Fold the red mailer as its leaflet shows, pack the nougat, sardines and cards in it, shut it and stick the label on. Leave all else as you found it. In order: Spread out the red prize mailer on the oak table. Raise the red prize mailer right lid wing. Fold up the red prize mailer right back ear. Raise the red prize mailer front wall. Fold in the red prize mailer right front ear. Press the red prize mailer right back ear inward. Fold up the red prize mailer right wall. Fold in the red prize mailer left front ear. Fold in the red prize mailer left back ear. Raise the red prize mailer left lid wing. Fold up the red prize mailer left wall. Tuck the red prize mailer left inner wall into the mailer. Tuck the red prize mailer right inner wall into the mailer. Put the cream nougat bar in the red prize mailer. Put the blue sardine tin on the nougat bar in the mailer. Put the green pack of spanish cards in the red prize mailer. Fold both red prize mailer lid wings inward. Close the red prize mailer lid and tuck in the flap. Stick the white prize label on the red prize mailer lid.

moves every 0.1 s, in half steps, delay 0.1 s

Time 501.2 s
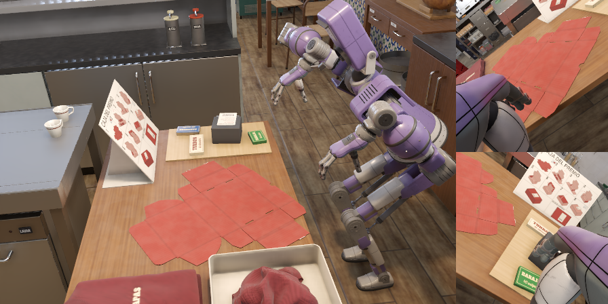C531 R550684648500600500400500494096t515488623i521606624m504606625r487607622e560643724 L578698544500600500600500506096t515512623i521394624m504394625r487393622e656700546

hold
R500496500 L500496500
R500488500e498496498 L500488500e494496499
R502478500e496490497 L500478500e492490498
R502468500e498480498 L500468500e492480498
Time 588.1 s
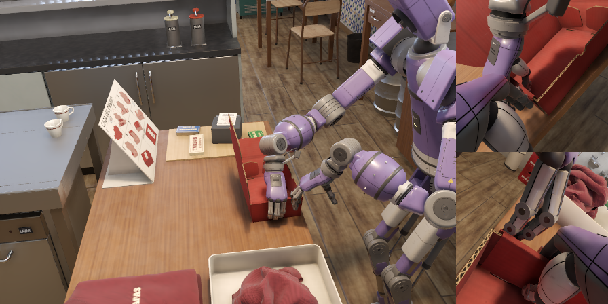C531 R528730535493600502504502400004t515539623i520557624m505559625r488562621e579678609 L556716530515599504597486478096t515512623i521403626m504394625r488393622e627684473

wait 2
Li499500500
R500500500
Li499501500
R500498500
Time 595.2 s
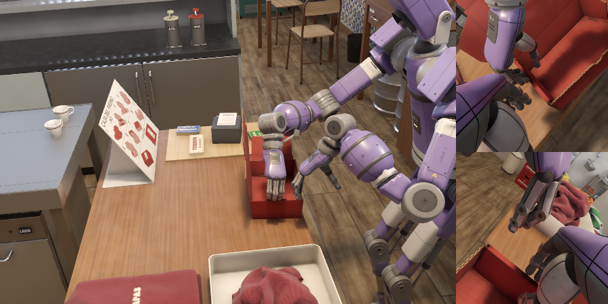C531 R527710542492600499501499400027t515527624i521570625m504567625r488569622e577676619 L557701526524596487596474485096t515512623i521394624m504394625r488393622e613679476

R491466606492524499500t500492500i500508500m500507500r500507500
R493470602492528497500t500497500i500503500m500503500r500502500 L496500502500502500500
R494474592494530495500t500492500i500508500m500508500r500507500 L481502510502516504500
R495476584499532492500t500497500i500503500m500503500r500503500 L464504520505530509500
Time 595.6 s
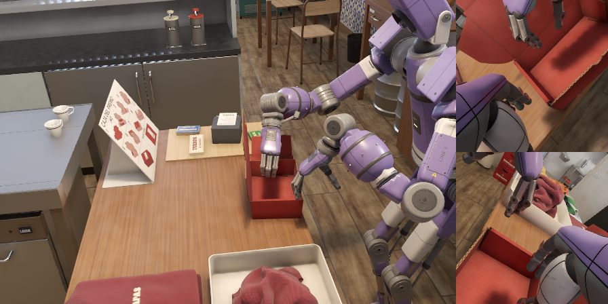C531 R525703563492600495481494402040t515520624i521576625m504574625r488574622e582678637 L556702526522597487595475481096t515512623i521394624m504394625r488393622e612679476

R498476580499534490500t500492500i500507500m500507500r500507500 L453504527507536509500
R500478576499536488500t500497500i500502500m500502500r500503500 L453504527507538509500
R498480574499538486500t500493500i500507500m500507500r500507500 L453504527507538511500
R498480572499538486500t500498500i500503500m500503500r500502500 L453504525507538511500
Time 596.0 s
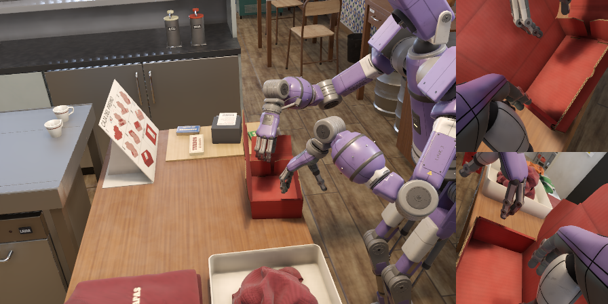C531 R525698580500600495456496410052t515514624i521582625m504580625r487581622e587678648 L545703532512598486588483455096t515512623i521394624m504394625r488393622e609678478

R498482574497536488500t500493500i500507500m500507500r500507500 L453506527507538511500
R498486576495536487500t500497500i500502500m500502500r500502500 L453504527507538511500
R498490578492536485500t500493500i500507500m500507500r500507500 L453504527507538511500
R498492578490534485500t500498500i500502500m500502500r500502500 L455504525507536511500
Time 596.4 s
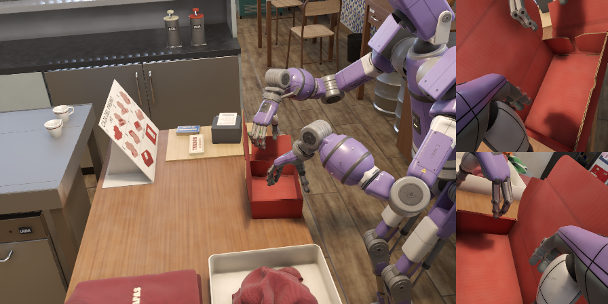C531 R525695595507599491434498425064t515508624i521588625m504586625r487586622e592677657 L535703538502599489573491432096t515512623i521394624m504394625r488393622e604677480

R497494582487534487500t500493500i500507500m500507500r500507500 L458510532507534511500
R497496584485534486500t500497500i500502500m500502500r500503500 L464514536505528509500
R495500582483534486500t500492500i500507500m500507500r500507500 L475520546504518504500
R494504576481532486500t500497500i500502500m501503500r500502500 L483526550502510502500
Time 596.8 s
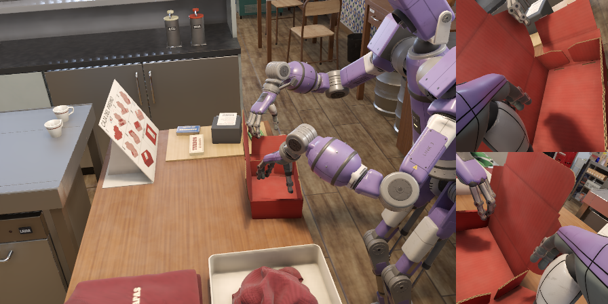C531 R524694612513596477417499444076t515502624i521595626m503591625r487592622e600676666 L527706546495600493558498418096t515512623i521394624m504394625r488393622e599677486

R493510568479530488500t500493500i500507500m501508500r500507500 L490532557
R492516561479530488500t500490499i500508499m500511500r500511500 L492532555
R488526553477528490500t501489499i500508499m500511500r500511500 L496520536
R487532545475526489500m500507500r500507500
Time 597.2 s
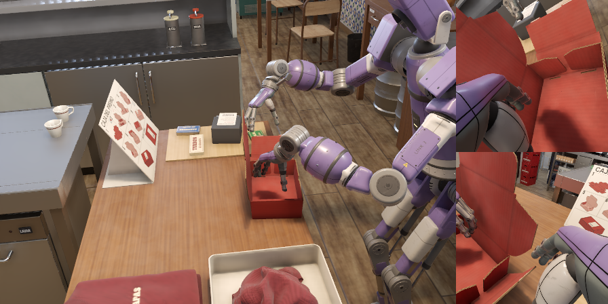C531 R523697625515590459407499464096t515490624i521605625m504603625r487604622e606677669 L525712556494600494556498417096t515512623i521394624m504394625r488393622e597679494

R488534535473522487500
R487530525475518485500
R489528513478512482500
R489524505478508478500
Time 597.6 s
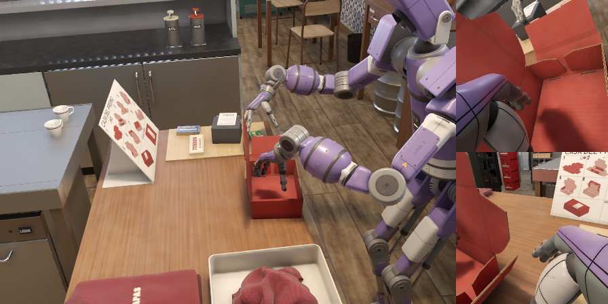C531 R520703630518579441403504477096t516488623i521604625m504606626r487607622e607680667 L525712556494600494556498417096t515512623i521394624m504394625r488393622e597679494

R490522497478504476500
R491522493481500474500
R491518489481498474500
R491518487481498474500
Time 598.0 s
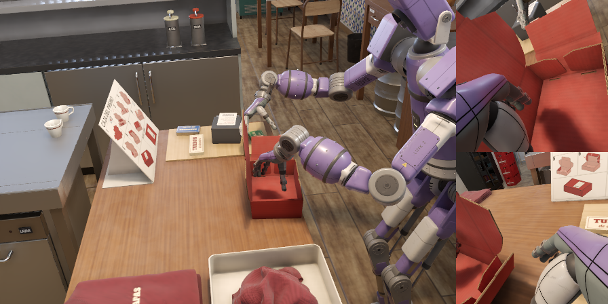C531 R519707628531564430405519476096t516488623i521604625m504606626r487607622e600679663 L525712556494600494556498417096t515512623i521394624m504394625r488393622e597679494

R493518487481498474500
R495518487483498474500
R497512494490498483500
hold
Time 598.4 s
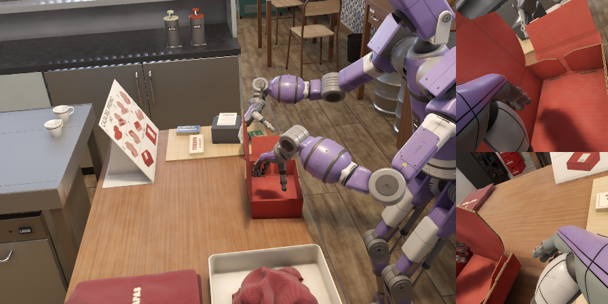C531 R518710626541549423409531471096t516488623i521604625m504606626r487607622e593677658 L525712556494600494556498417096t515512623i521394624m504394625r488393622e597679494

R500500500500500500500
hold
R504502498500502500500 L502502500500502500500
R526518483500508502500 L512510501500514500500
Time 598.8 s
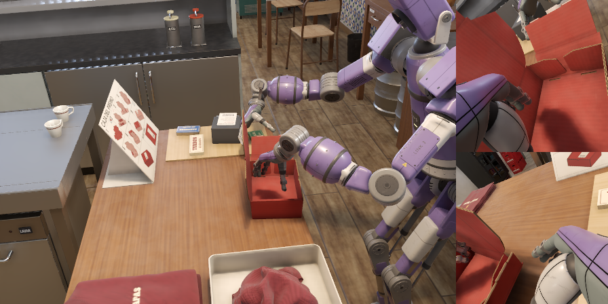C531 R518710625541549423409531471096t516488623i521604625m504606626r487607622e593677658 L525712556494600494556498417096t515512623i521394624m504394625r488393622e597679494

R550536467500512502500 L520526500500524500500
R562542462500514502500 L518560500500520500500
R552534465500514502500 L508586501500510500500
R533524477 L502584500
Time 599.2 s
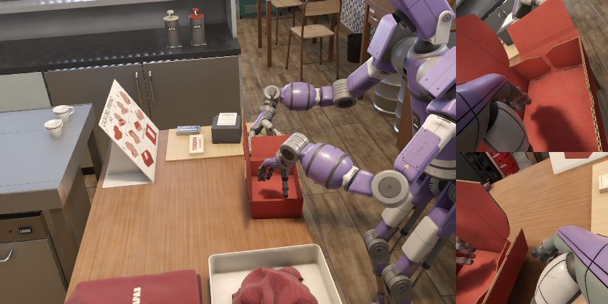C531 R529717618533550420407530480096t516488623i521604625m504606626r487607622e610687660 L529724556493600494545498411096t515512623i521394624m504394625r488393622e600682494

L500556500
R500500500 L500538500
R498498496498500498500 L500528500
R497494476495502485500 L502520498
